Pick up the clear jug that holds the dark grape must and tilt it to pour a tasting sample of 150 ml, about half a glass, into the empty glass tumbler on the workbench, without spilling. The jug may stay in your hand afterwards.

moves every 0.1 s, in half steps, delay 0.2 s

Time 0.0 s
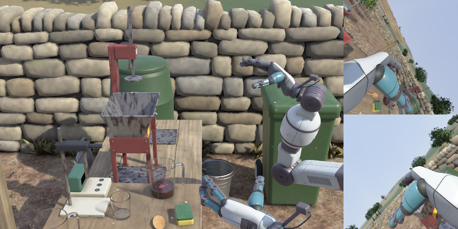C523 R573618621402490483488461591119t521486652i530630654m506630655e626742647 L538647476496487599600502504119t521513652i530370654m506370654e600763399

hold
R495506502
R489514506499500497500
R476526512497498497500
R465538518496498494500
R450556522494498493500
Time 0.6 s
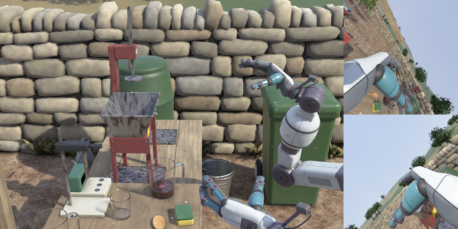C523 R572620621402491483487462592119t521486652i530630654m506630655e626743646 L538647476496487599600502504119t521513652i530370654m506370654e600763399

R441568528493498491500
R434576529493498491500e525560482
R431576532494498489500e526556485
R430578534494498489500e525552482
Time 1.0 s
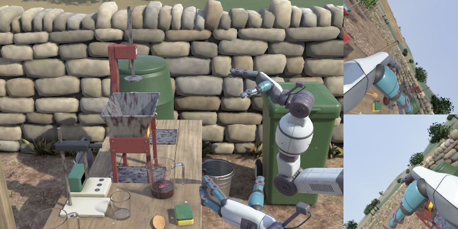C523 R562632626402496481484467593119t521486652i530630654m506630655e628753643 L538647476496487599600502504119t521513652i530370654m506370654e600763399

R431578532492498488500e521548481
R431580530492498488500e519546480
R433582531492498488500e517542479
R437584528492498488500e518540482
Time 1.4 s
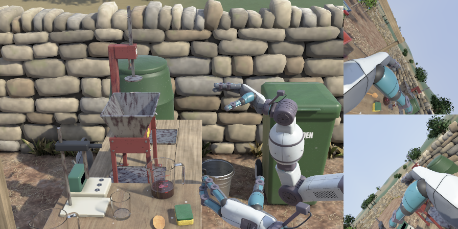C523 R547648633402503479479473594119t521486652i530630654m506630655e634764640 L538647476496487599600502504119t521513652i530370654m506370654e601763399

R441586523492498488500e519540480
R448590515492498488500e520540478
R456594508492498488500e523542477
R463600500490498487500e525544476
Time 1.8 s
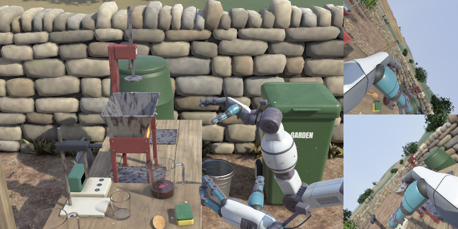C523 R536664638403509477476479595119t521486652i530630654m506630655e637772636 L538647476496487599600502504119t521513652i530370654m506370654e601763399

R467602495490498487500e527542477
R470602494491496485500
R471604492491496485500
R468604493493498486500
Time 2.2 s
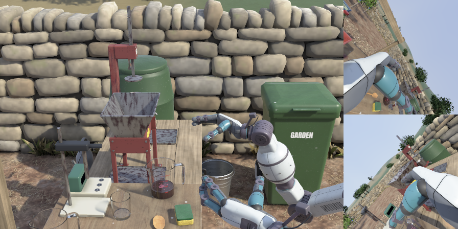C523 R527687638405516474472488595119t521486652i530630654m506630655e642781631 L538647476496487599600502504119t521513652i530370654m506370654e600763399

R467604491492498488500e527536472
R467600491494498489500e526532474
R467598491495498491500e524532473
R467588491496498494500e519530471
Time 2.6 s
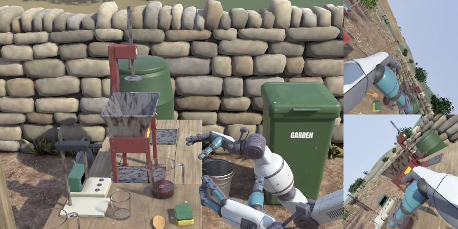C523 R521708636407523471470497595119t521486652i530630654m506630655e648789625 L538647476496487599600502504119t521513652i530370654m506370654e600763399

R467576491e513526473
R475554492e509518478
R483538493e507514483
R493520497
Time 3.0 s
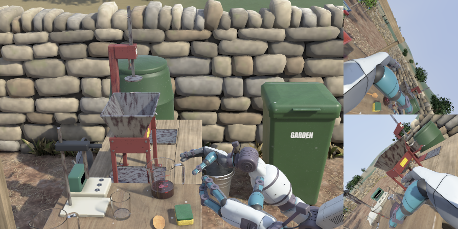C523 R514726635408526469468500595119t521486652i530630654m506630655e652795619 L538647476496487599600502504119t521513652i530370654m506370654e600763399

R496510498
hold
hold
R498500499
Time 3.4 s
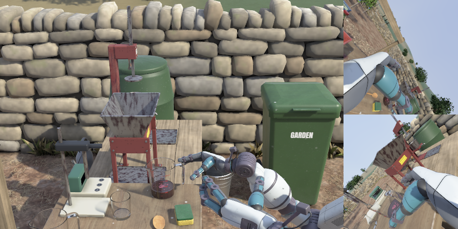C523 R512729634408526470469500595119t521486652i530630654m506630655e653797617 L538647476496487599600502504119t521513652i530370654m506370654e601763399

R490504498
R478510495
R462518493
R447524491
R437526489500502500500e463494478
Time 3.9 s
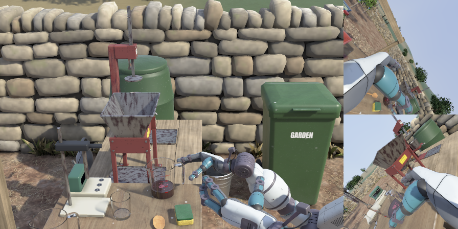C523 R510730634408526470468500595119t521486652i530630654m506630655e652797616 L538647476496487599600502504119t521513652i530370654m506370654e601763399

R436524487
R440522484
R443518481
R451514482
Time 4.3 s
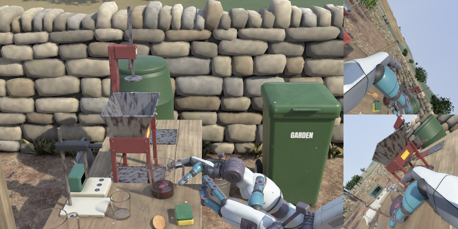C523 R499735632408526470469500595119t521486652i530630654m506630655e645796612 L538647476496487599600502504119t521513652i530370654m506370654e600763399

R460510486
R475506492
R484504496
hold
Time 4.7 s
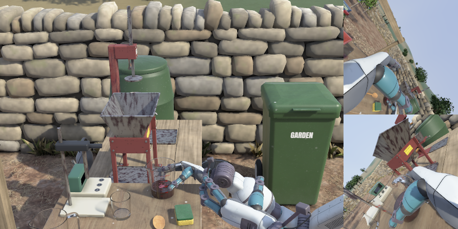C523 R488739628408526470469500595119t521486652i530630654m506630655e638795607 L538647476496487599600502504119t521513652i530370654m506370654e600763399

hold
R500500500
Ri500497501m500497500
Ri500495501m500495500
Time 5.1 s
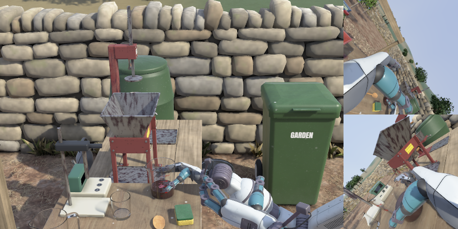C523 R486739628408526470469500595119t521486652i530630654m506630655e636795606 L538647476496487599600502504119t521513652i530370654m506370654e601763399

Rm500495500
Ri500495500m500495500
Ri500496500m500495500
Ri500496500m500495500
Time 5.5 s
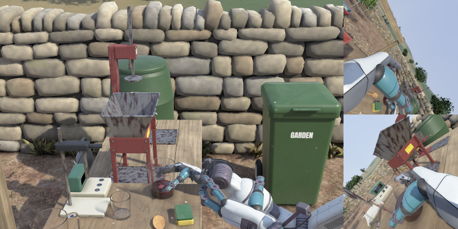C523 R486739628408526470469500595118t521486652i530625655m506626654e636795606 L538647476496487599600502504119t521513652i530370654m506370654e601763399

Ri500496500m500495500
Ri500496500m500495500
Ri500501500m500495500
Rm500495500
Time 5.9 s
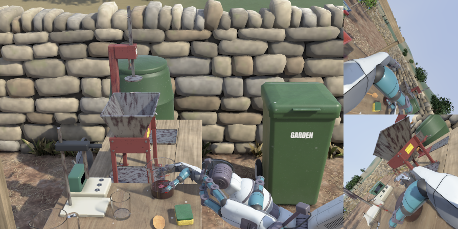C523 R486739628408526470469500595113t521486652i530620655m506620654e636795606 L538647476496487599600502504119t521513652i530370654m506370654e600763399

Rt500513503i500491501
Rt500528505i500481501m500492500
Rt501539505i500474501m500488500
Rm500487500
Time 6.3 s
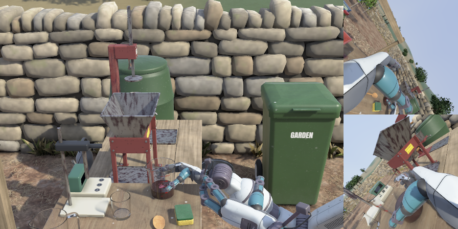C523 R486739628408526470469500595109t521488652i530618655m506616654e636795606 L538647476496487599600502504119t521513652i530370654m506370654e600763399

Rt501537504i499472500m500483499
Ri499472499
hold
hold
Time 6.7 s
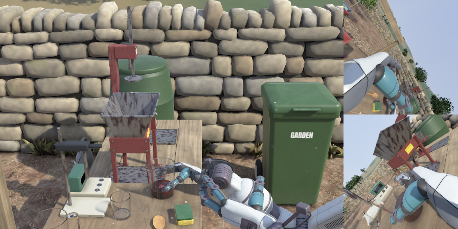C523 R486739628408526470469500595103t521493654i530617655m506617655e636795606 L538647476496487599600502504119t521513652i530370654m506370654e600763399

R500488500
R499474502e491488511
R500454500
R502442501
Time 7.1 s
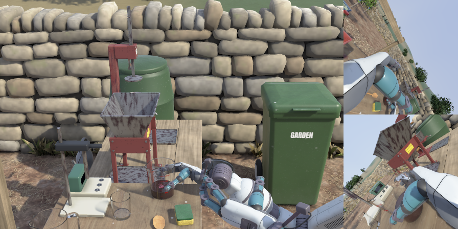C523 R486739628408526470469500595103t521493654i529616654m505616655e636794606 L538647476496487599600502504119t521513652i530370654m506370654e600763399

R503444497
R503458499
R500478500
R500492500
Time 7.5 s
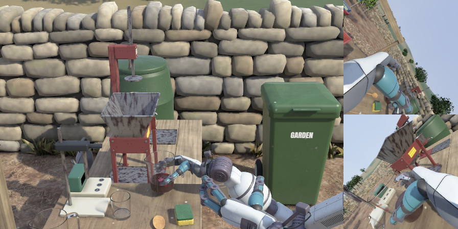C523 R486729628408526470469500595103t521493654i529616654m505616655e632790608 L538647476496487599600502504119t521513652i530370654m506370654e600763399

hold
hold
hold
hold
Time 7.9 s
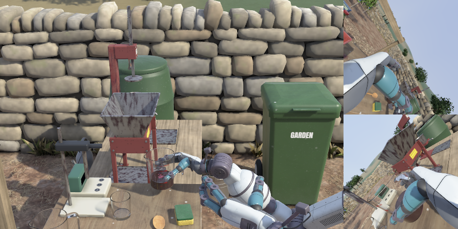C523 R486727628408526470469500595103t521493654i529616654m505616655e631789608 L538647476496487599600501504119t521513652i530370654m506370654e601763399

hold
hold
R500496496500496500500t501536504i500472500
R497494492500494500500
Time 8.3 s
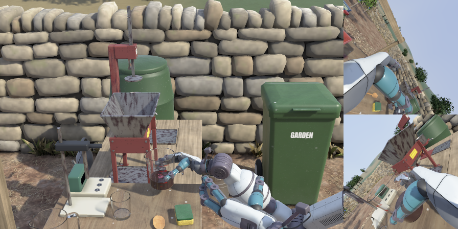C523 R486727628408526470469500595103t521493654i529616654m505616655e631789608 L538647476496487599600502504119t521513652i530370654m506370654e601763399

R492492488500488500500
R488492482501484498500
R486488477502478496500e497474538
R483486473503476493500e492466544
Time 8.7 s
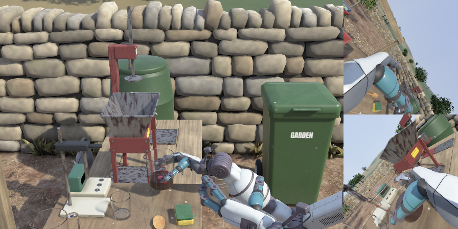C523 R485726626410526466465500594103t521492653i529616655m505616655e630788610 L538647476496487599600502504119t521513652i530370654m506370654e600763399

R482480475507476488500e483454547
R483474473509478484500e474446543
R486470477513482479500
R487468479514484476500
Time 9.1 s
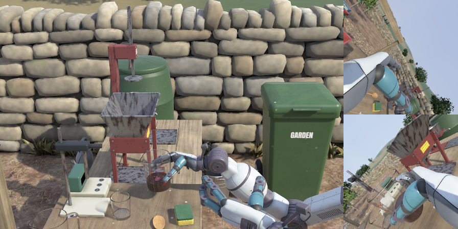C523 R482724621416530455453500588103t520492653i529616655m505616655e628782617 L538647476496487599600502504119t521513652i530370654m506370654e600763399

R485468483518486473500
R486470486518488473500
R488474486517492475500
R488478486516494476500
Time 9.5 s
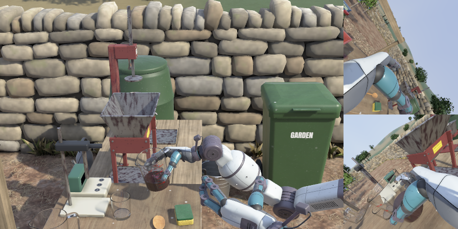C523 R479719616429548448441501581103t520492653i529616655m505616655e621769624 L538647476496487599600502504119t521513652i530370654m506370654e600763399

R489484489516496476500
R489488491516498476500
R489490491515500478500
R489492491515500480500
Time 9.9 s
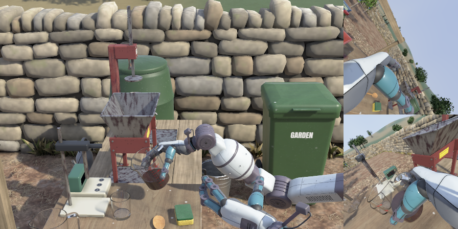C523 R476716613442565451438503578103t520492653i529616655m505616655e612756625 L538647476496487599600502504119t521513652i530370654m506370654e600763399

R489492489517500481500t501535504i500471500
R490492492516500483500
R492492492513500484500
R493496495510500487500
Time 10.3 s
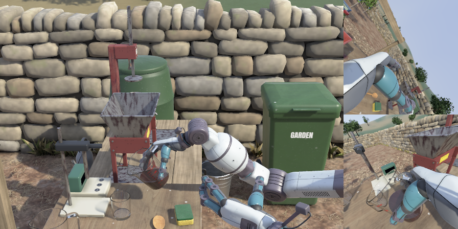C523 R474716612453578459438504578103t521492653i529616655m505616655e606746624 L538647476496487599600502504119t521513652i530370654m506370654e600763399

R495494496506500492500
R497496497504500495500
hold
hold
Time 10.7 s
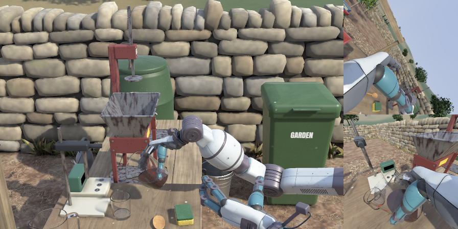C523 R473716611461585464438504579103t521492653i530616655m505616655e601740622 L538647476496487599600502504119t521513652i530370654m506370654e600763399

hold
hold
R500500500502500496500
R497502497502500494500
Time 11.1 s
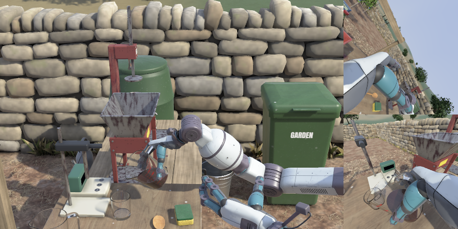C523 R473715611461585465438504579103t521492653i530616655m505616655e601739621 L538647476496487599600502504119t521513652i530370654m506370654e600763399

R492506492506500492500
R489512491508500490500
R486514492510500487500t502534504
R486516492511500483500
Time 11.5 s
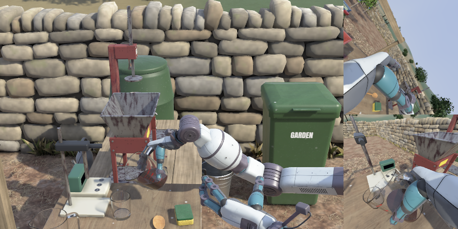C523 R472717610464587467439505579103t521492653i530616655m505616655e599738620 L538647476496487599600502504119t521513652i530370654m506370654e600763399

R484514491511500483500
R487508490511500485500
R490502492510500487500
R494494493509500489500
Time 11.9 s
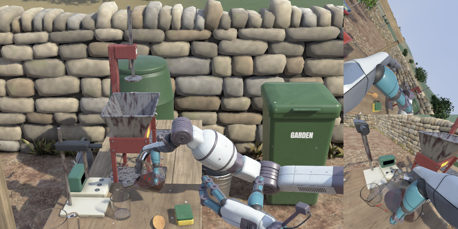C523 R469721609474593473439506579103t522492654i530616655m505616655e595732616 L538647476496487599600502504119t521513652i530370654m506370654e600763399

R497488497508500490500
R499486497508500492500
R499488497507500494500
R497490497505500493500
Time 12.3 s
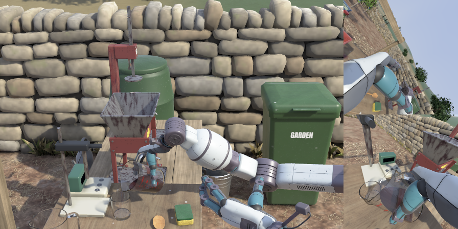C523 R468721608482596479440506579103t522492654i530616655m505616655e592727612 L538647476496487599600502504119t521513652i530370654m506370654e600763399

R497492497505500493500
R496488498505500493500
R498488499507500494500
R499488497505500493500t500533504
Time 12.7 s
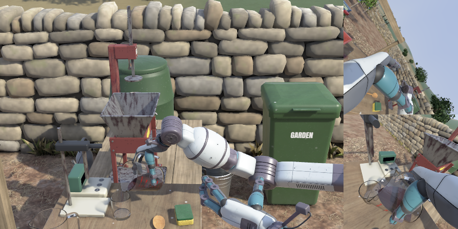C523 R468720607487598482440506580103t522492654i530616655m505616655e590723610 L538647476496487599600501504119t521513652i530370654m506370654e600763399

R498488495505500493500
R497486497505500493500
R497488497508500492500
R496488498505500493500
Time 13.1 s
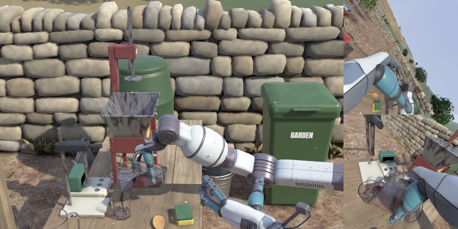C523 R467718607492599486440506580103t522492654i530616655m505616655e588718607 L538647476496487599600502504119t521513652i530370654m506370654e600763399

R497488497505500493500
R497490497505500493500
R497488497507500494500t499533504m501484499
R497490497504500495500
